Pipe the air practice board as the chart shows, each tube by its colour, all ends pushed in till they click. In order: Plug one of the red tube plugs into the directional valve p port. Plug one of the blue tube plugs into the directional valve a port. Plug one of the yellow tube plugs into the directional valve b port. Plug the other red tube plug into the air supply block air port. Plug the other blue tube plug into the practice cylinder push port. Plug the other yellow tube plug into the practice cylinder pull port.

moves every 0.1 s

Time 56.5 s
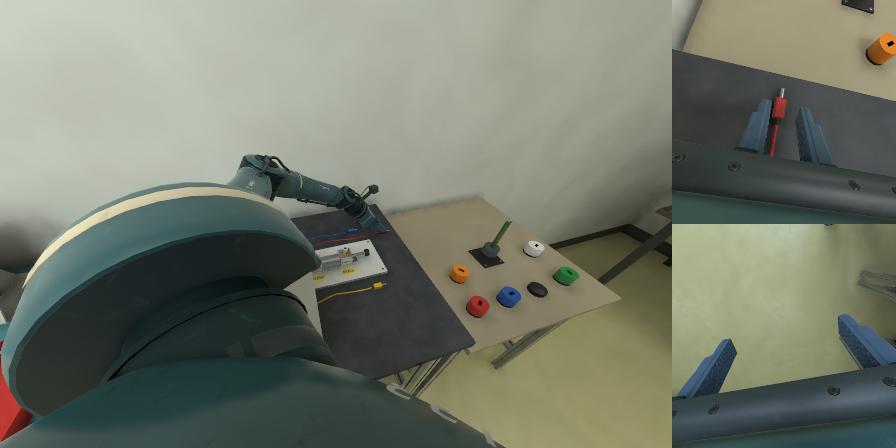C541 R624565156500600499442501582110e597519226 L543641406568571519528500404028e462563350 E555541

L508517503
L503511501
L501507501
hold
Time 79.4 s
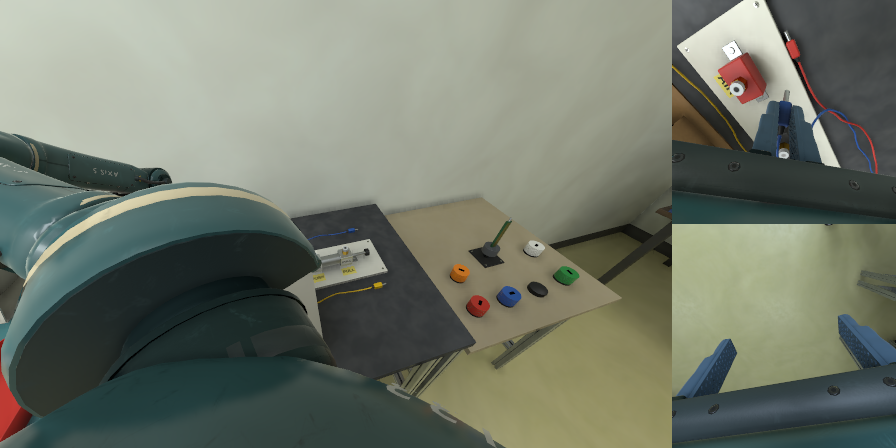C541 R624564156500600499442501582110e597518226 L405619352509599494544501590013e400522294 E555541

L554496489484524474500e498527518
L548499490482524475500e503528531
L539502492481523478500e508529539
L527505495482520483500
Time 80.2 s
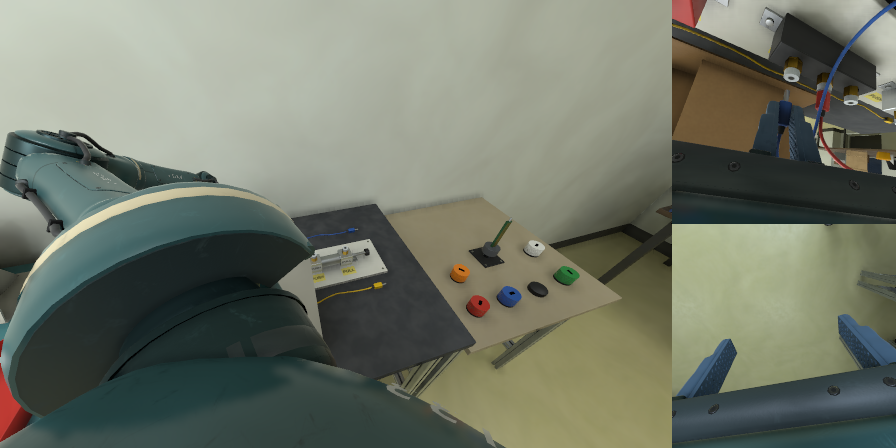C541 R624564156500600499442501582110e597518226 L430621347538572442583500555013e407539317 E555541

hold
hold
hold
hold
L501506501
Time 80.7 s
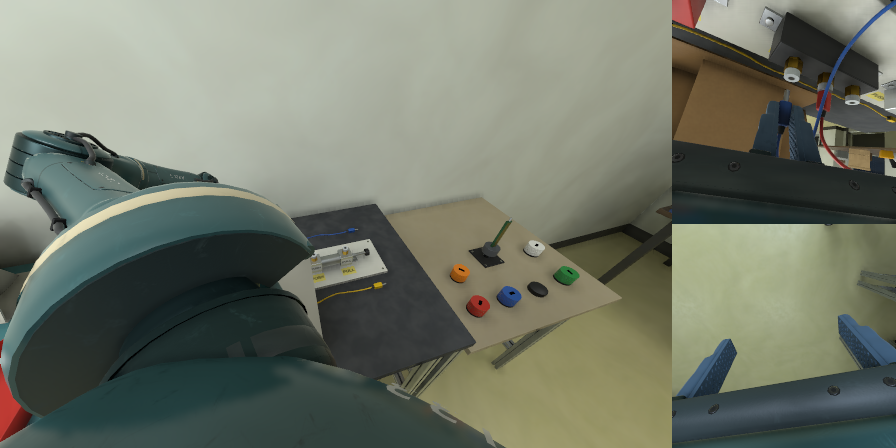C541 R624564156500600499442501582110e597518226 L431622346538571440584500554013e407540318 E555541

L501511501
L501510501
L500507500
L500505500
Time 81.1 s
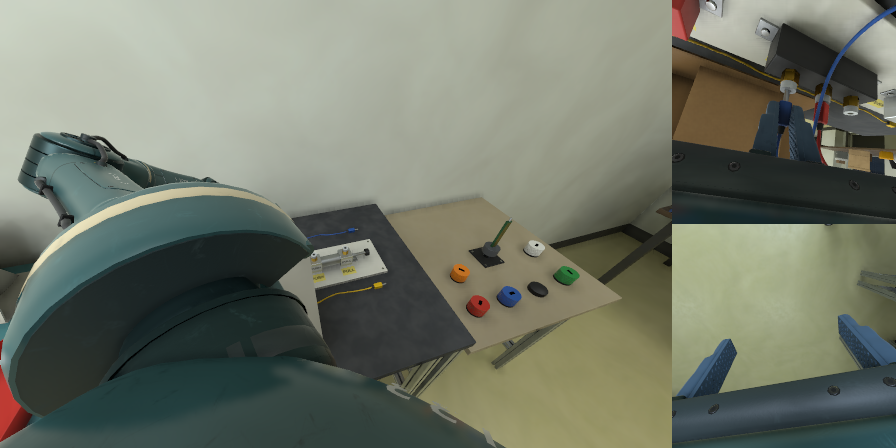C541 R624564156500600499442501582110e597518226 L431625347538570440584500554013e408541320 E555541

L500504500
L500505500
L499506501
L499504501
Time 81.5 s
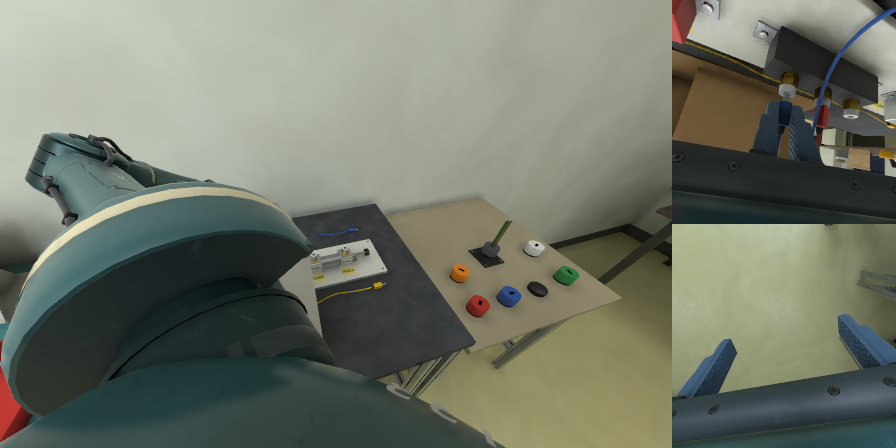C541 R624565156500600499442501582110e597518226 L431627347539570440584500554013e409542321 E555541

hold
hold
hold
L499503501501500501500
L500505500
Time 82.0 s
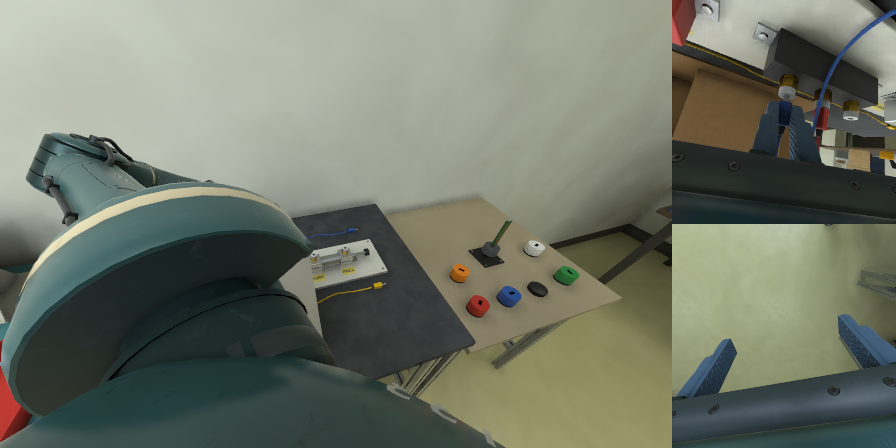C541 R624564156500600499442501582110e597518226 L431627347538570440584500554013e409542321 E555541

L500506500
L500507500502500501500
L499508500
L499509500
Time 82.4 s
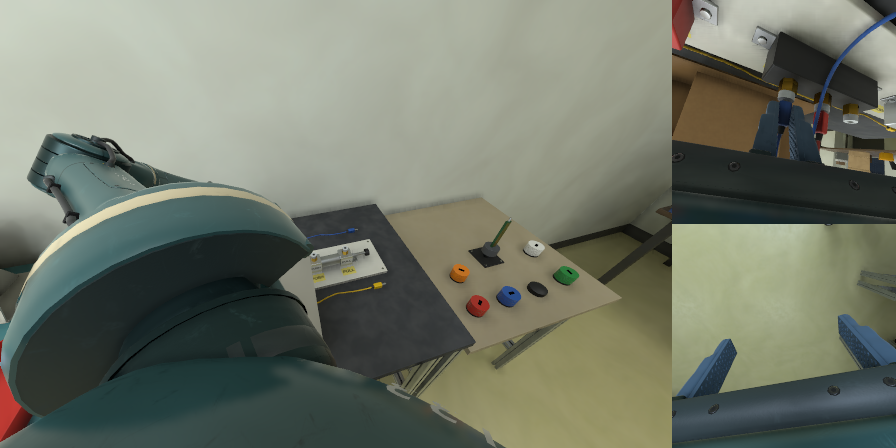C540 R624565156500600499442501582110e597518226 L431629347538571441584500554013e409542322 E555541

L499508501
L500507501
hold
hold
L500504500501500501500
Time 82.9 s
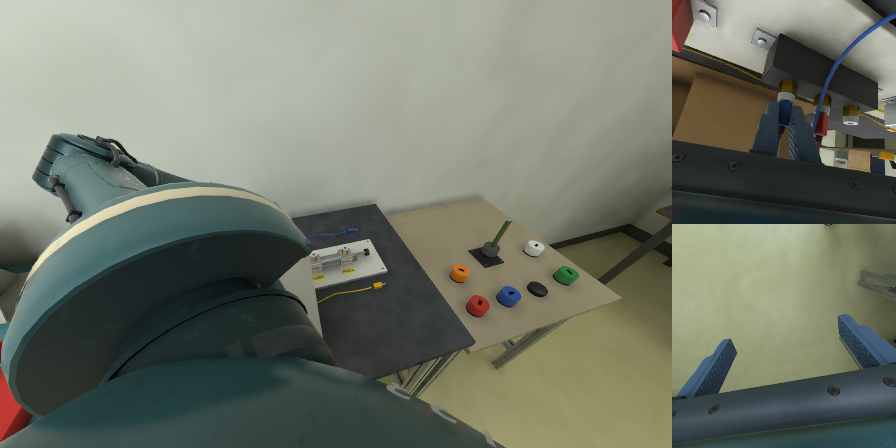C540 R624565156500600499442501582110e597519227 L431629347538571440584500554013e410542323 E555541

L500502500500500501521e498502498
L500501500
hold
hold
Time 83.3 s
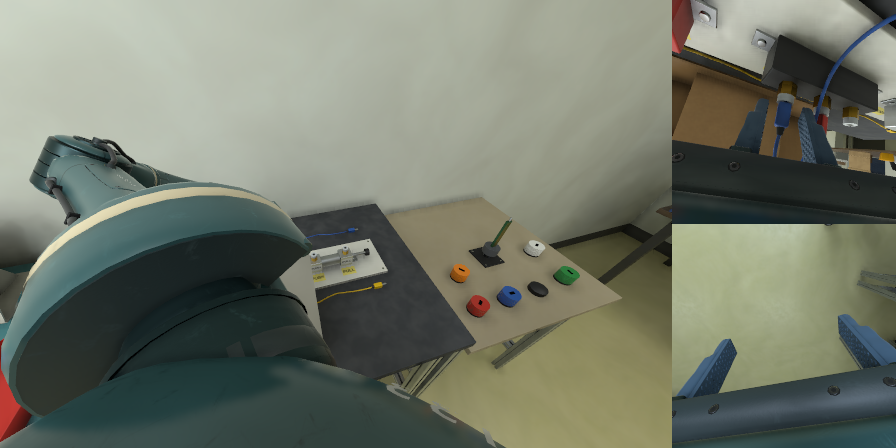C541 R624564156500600499442501582110e597518226 L431629346538571440584500554034e409542321 E555541

L499498500
L492492504499498504500
L485486506498495510500
L478485500497489520500
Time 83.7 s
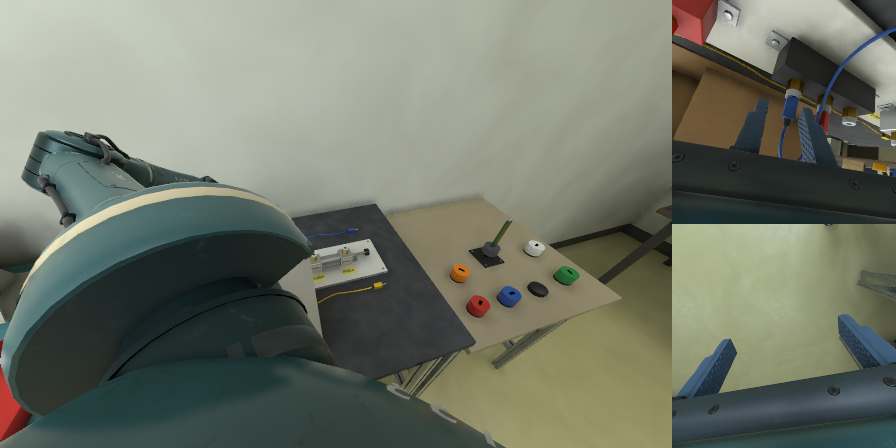C541 R624564156500600499442501582110e597518226 L427625348533573441581510558034e409541321 E555541

L472487490496484530500
L467491481497481534500e491474480
L465495475499480534500e491473476
L463499468501479533500e494471477
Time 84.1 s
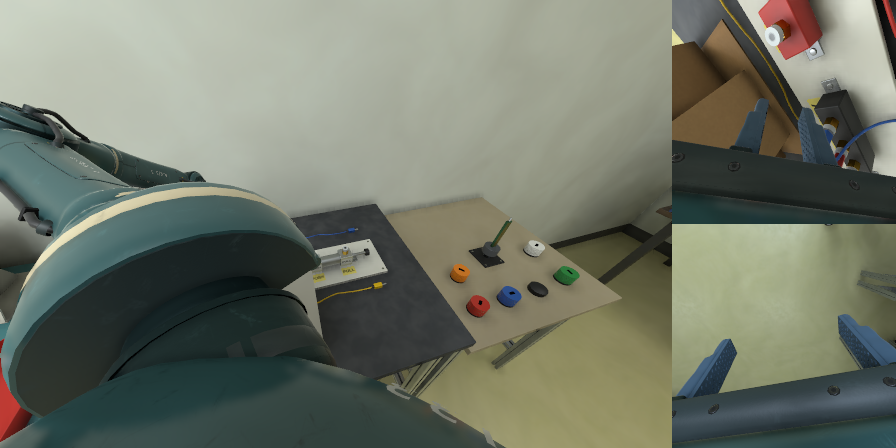C541 R624564156500600499442501582110e597518226 L414622341514582444551542575034e405530313 E555541

L462503464503478533500e497470479
L462506462506477533500e500471481
L464510462508477531500e503475487
L467513463510477531500e505480493
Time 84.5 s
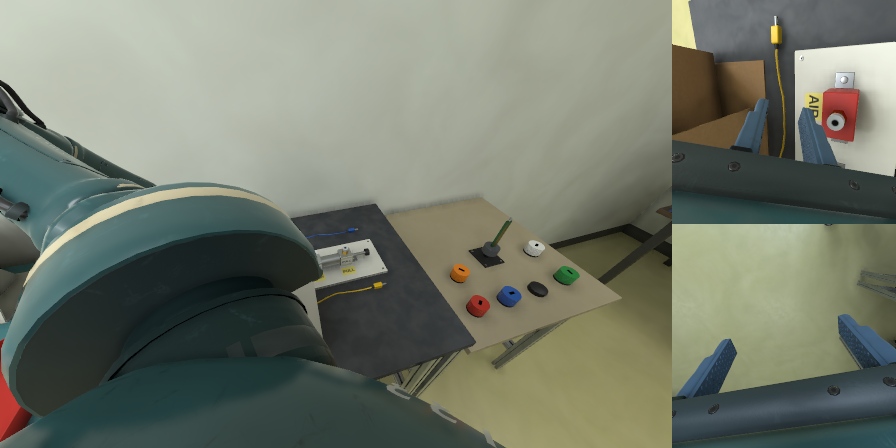C541 R624564156500600499442501582110e597518226 L396625322487587453494547588034e405518305 E555541

L471516467511477530500e506486501
L477517473512479526500
L483517480512482522500
L489515487510486516500
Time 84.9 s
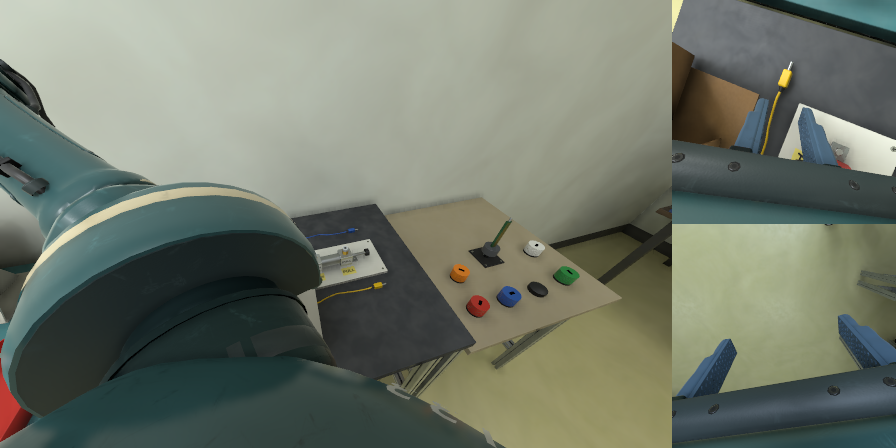C541 R624564156500600499442501582110e597518226 L387633312468586461455522586034e408514308 E555541

L494512492507491511500
L498507497504495506500
hold
hold
hold
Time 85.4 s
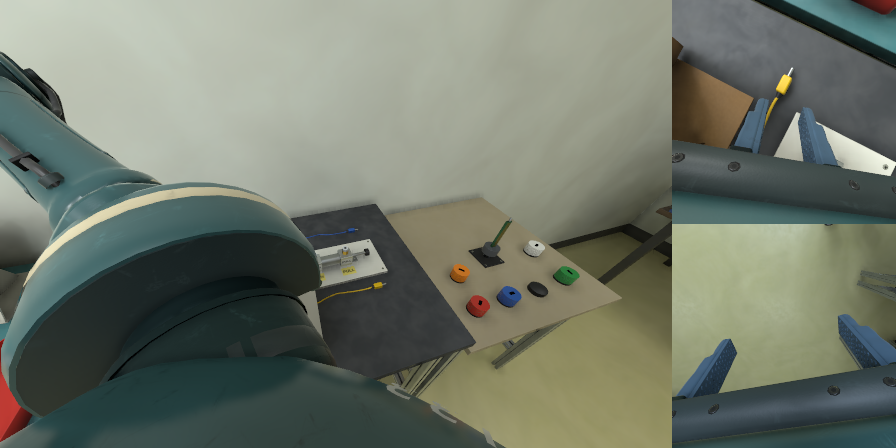C541 R624564156500600499442501582110e597518226 L386635310464586463448514584034e409515311 E555541

L494506495500500500494
L488512490
L485519488500501500500e497516506
L485523488e497521508
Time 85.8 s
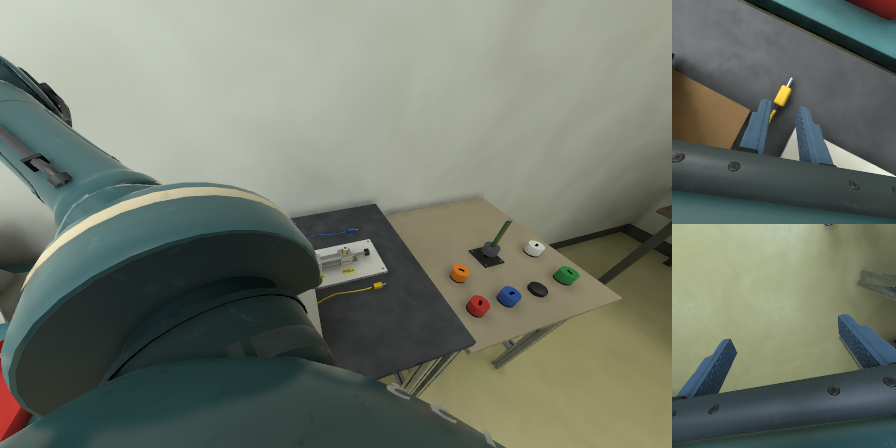C541 R624564156500600499442501582110e597518226 L382640307464586464448514584028e409519313 E555541

L490521491e499520509
L495517494e500516508
L498511497
L499507499
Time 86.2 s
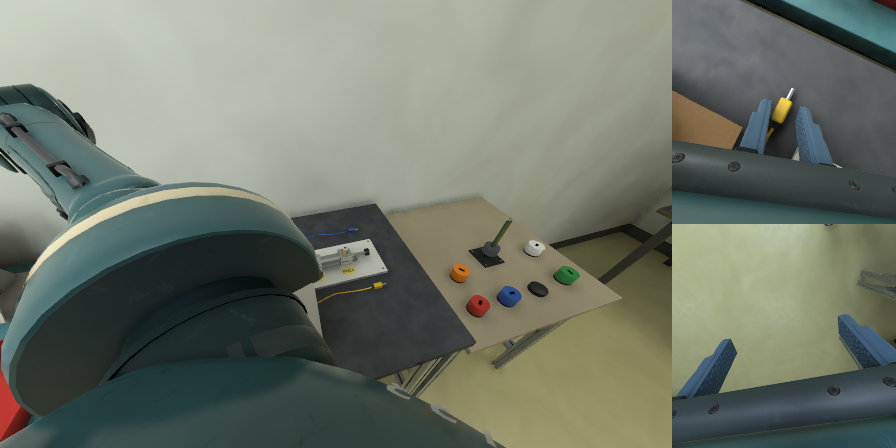C541 R624564156500600499442501582110e597518226 L379648304464586464448514585028e408526316 E555541

hold
hold
hold
L500502500
L501503500500500500472
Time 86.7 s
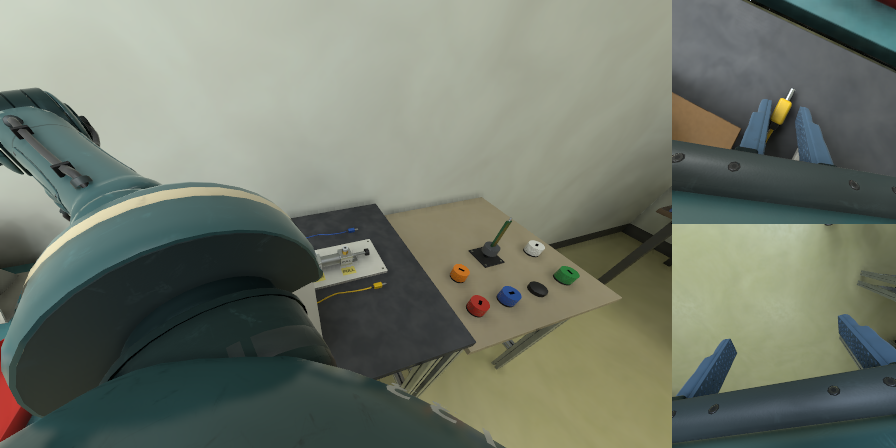C541 R624564156500600499442501582110e597518226 L379648304464586464448514585027e408527317 E555541

hold
hold
hold
L501502498
hold
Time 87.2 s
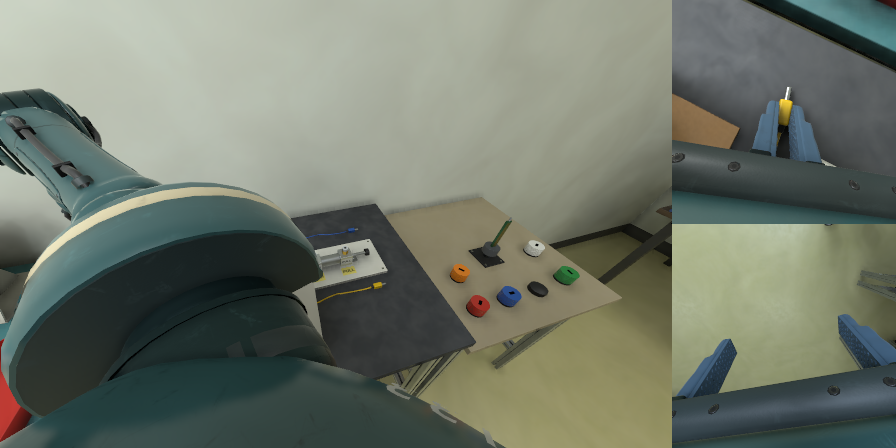C541 R624564156500600499442501582110e597518226 L378648304463586464448513585013e409527317 E555541

L501500499
L502489504
L504476511500501499500
L512463521502505496500
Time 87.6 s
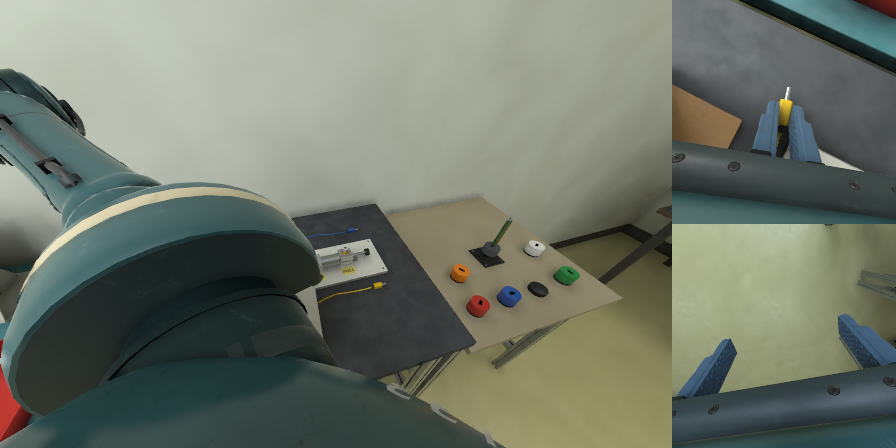C541 R624564156500600499442501582110e597518226 L380641307464586465450514585013e409522315 E555541

L522457529505510491500e500458467
L532458533506515487500e500461463
L540464535507519485500e505466470
L546470536507521482500e506474477
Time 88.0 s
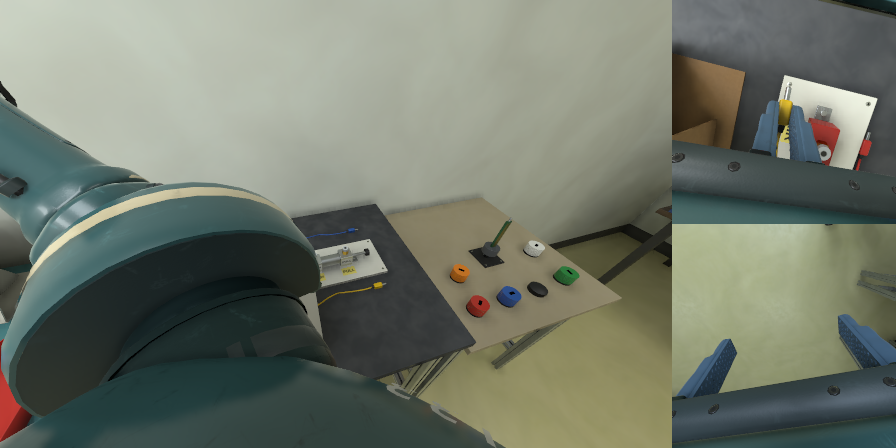C541 R624564156500600499442501582110e597518226 L395624322475595481474513596013e410506301 E555541

L550475536506522480500e499487475
L552480535504524478500e490503475
L554484534502525476500e485517481
L555488534500527474500e482529493
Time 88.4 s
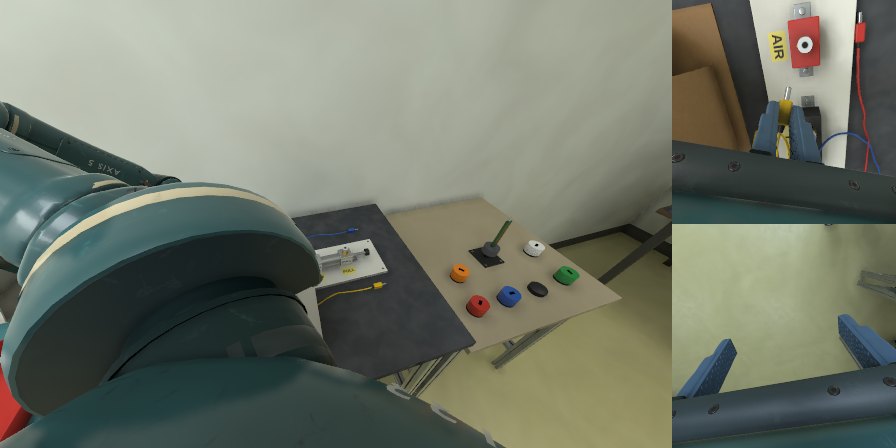C541 R624564156500600499442501582110e597518226 L414617335497599490508511599013e407505292 E555541

L556491532497529472500e483538507
L553495529493530472500e488543524
L549498526490530473500e496544538
L543501522487530475500e506542549
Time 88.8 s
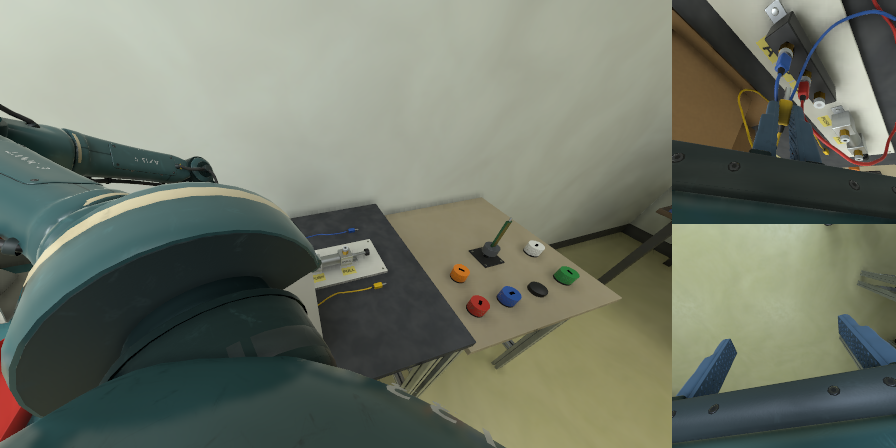C541 R624564156500600499442501582110e597518226 L439614349533590470558506581013e402523301 E555541

L537504517485529477500e517539555
L530507512483529480500
L524509508482528483500
L518509504482525486500
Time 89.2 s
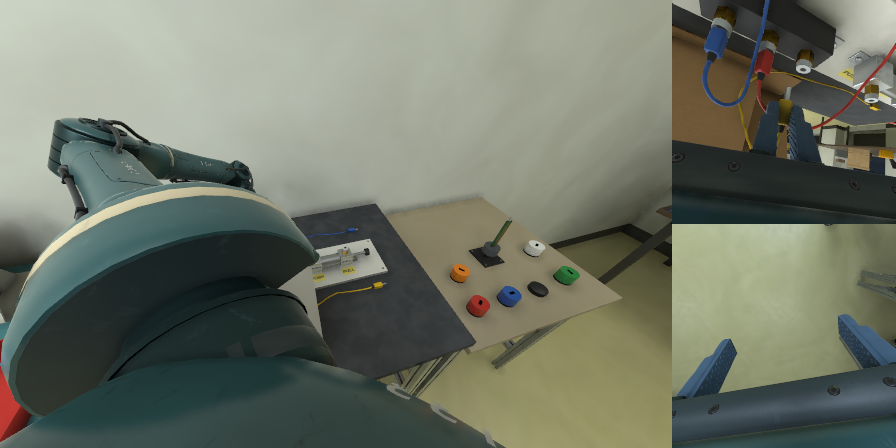C541 R624564156500600499442501582110e597518226 L451617353535567434587502549013e413538326 E555541

L511509501483521490500
L506509499487516493500
L504509498491511496500
L502505499495506498500
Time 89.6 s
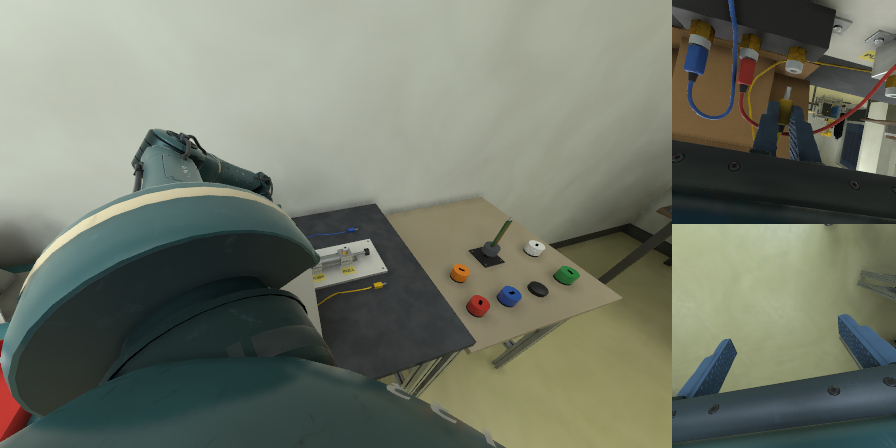C541 R624564156500600499442501582110e597518226 L454620353525551417596500529013e428546340 E555541

hold
hold
hold
hold
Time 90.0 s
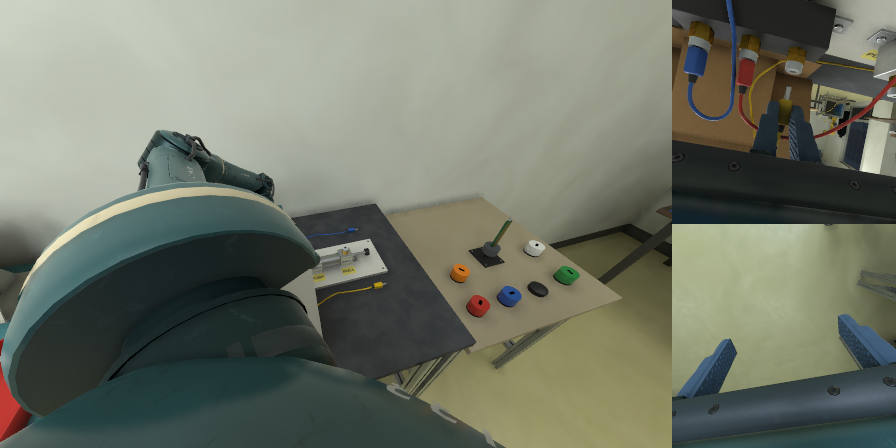C541 R624564156500600499442501582110e597518226 L454620353524550417596500528013e430547341 E555541

hold
hold
hold
hold
L500506499502500501500
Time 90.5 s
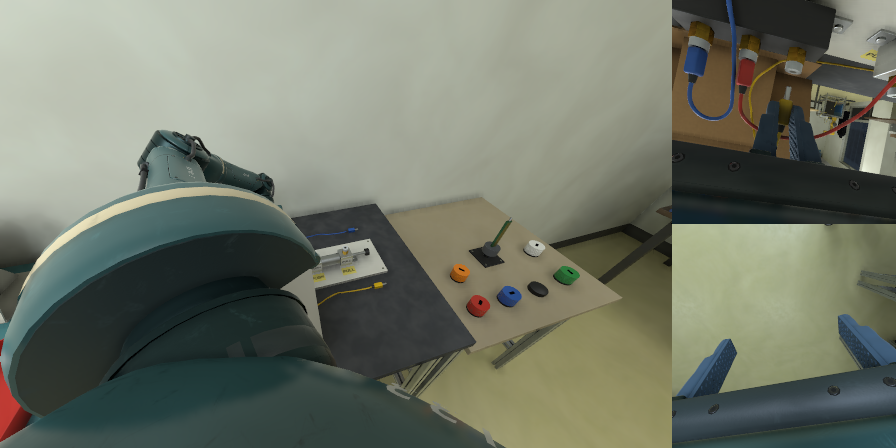C541 R624564156500600499442501582110e597518226 L454620353524550417596500528013e429547341 E555541

L501510499503500501500
L500508499
L500505499
hold
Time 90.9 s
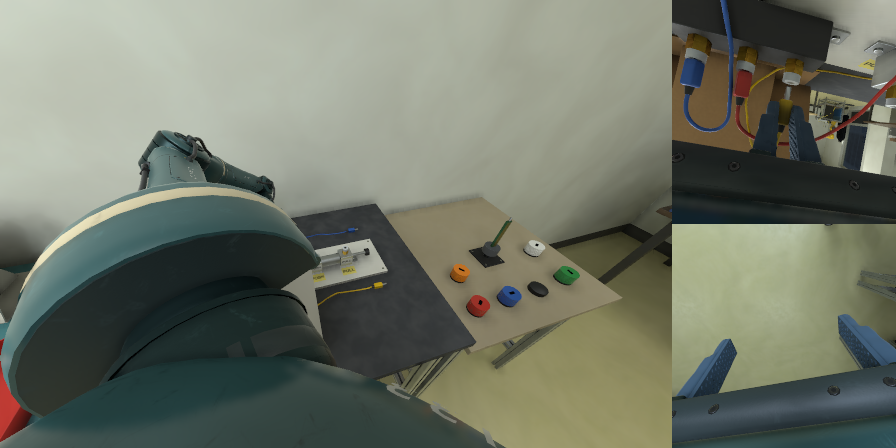C541 R624564156500600499442501582110e597518226 L454624353524552418596500528013e430547341 E555541

hold
hold
L501501501
hold
L500502500
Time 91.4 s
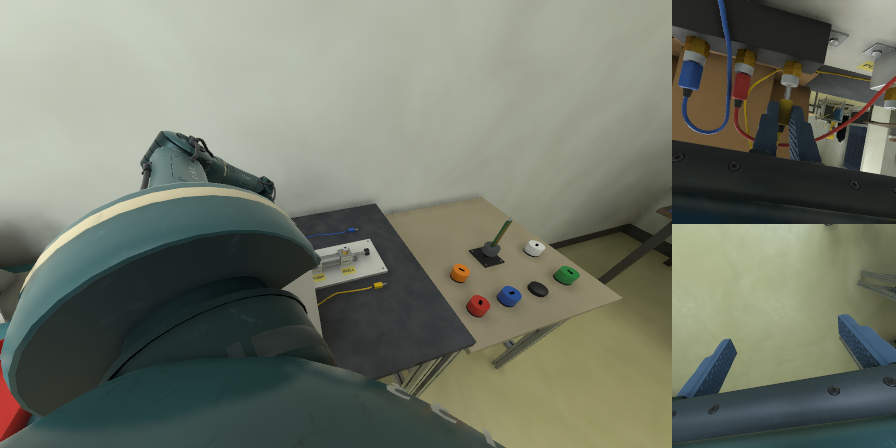C541 R624564156500600499442501582110e597518226 L455624353524552418596500528013e430548341 E555541

L500503500
L500504500
L501504500
L500504500
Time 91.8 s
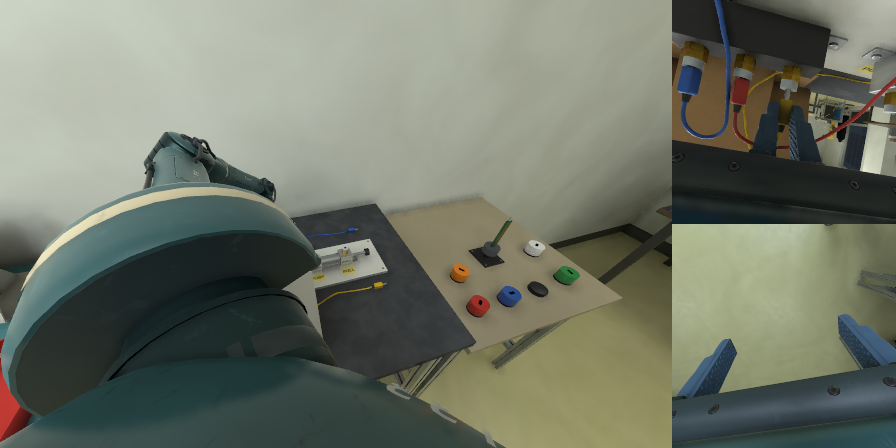C541 R624564156500600499442501582110e597518226 L454625353524552418596500528013e431548342 E555541

L500504500
hold
hold
hold
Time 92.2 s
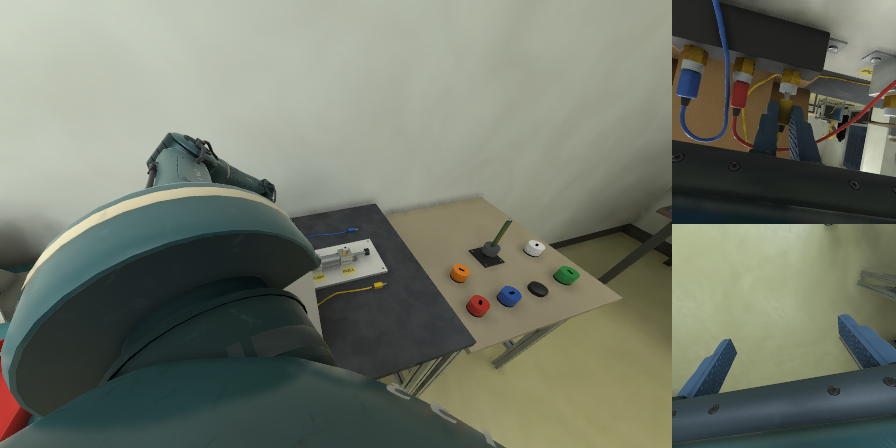C541 R624564156500600499442501582110e597518226 L454626353524552418596500528013e432549342 E555541

hold
L500503500501500500500
L500505500
L500506500501500501500
L500507500
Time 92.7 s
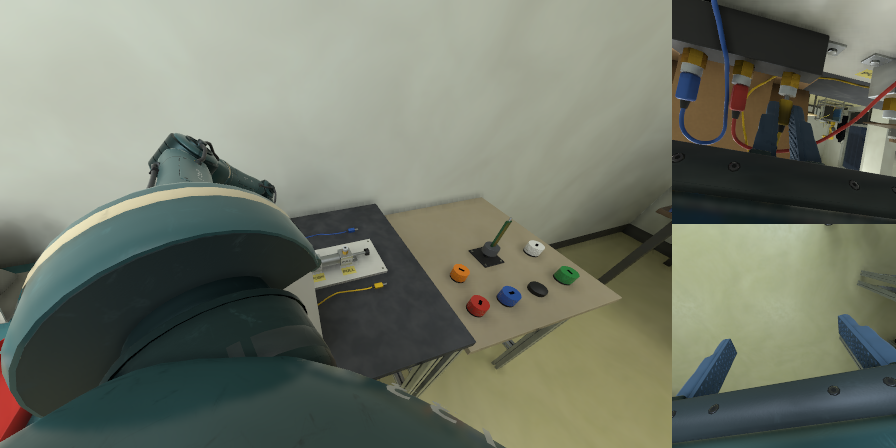C540 R624564156500600499442501582110e597518226 L454627353524552418596500528013e432549342 E555541

L500508500502500501500
L500509500
L500509500
hold
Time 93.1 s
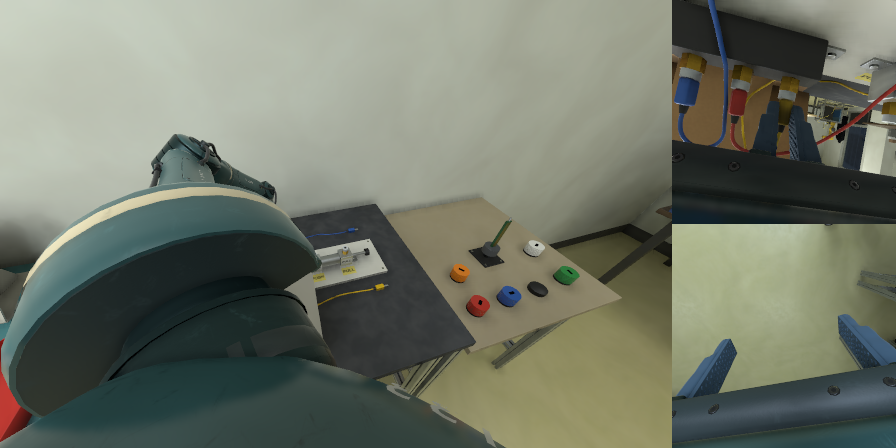C540 R624564156500600499442501582110e597518227 L454628353524553418596500528013e433550343 E555541

L500508500
hold
hold
L500504500501500501500
L500502499501500500521
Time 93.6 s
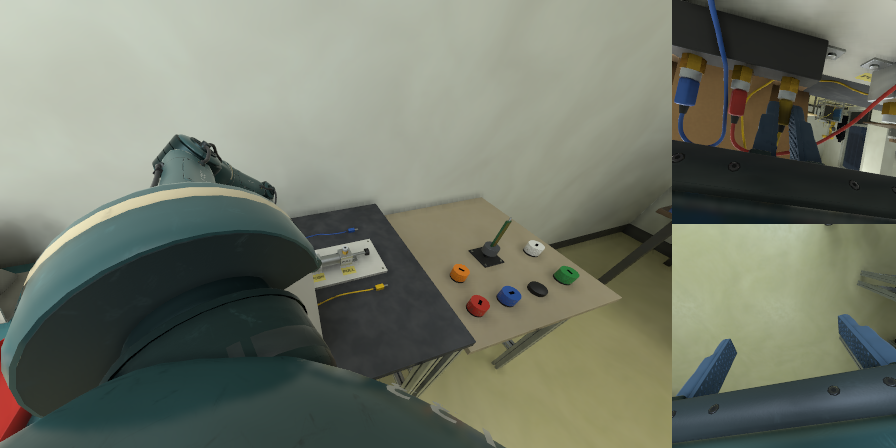C540 R624564156500600499442501582110e597518226 L454628353524552418596500528013e433550343 E555541

L500501499
hold
L500499500500500501500
hold
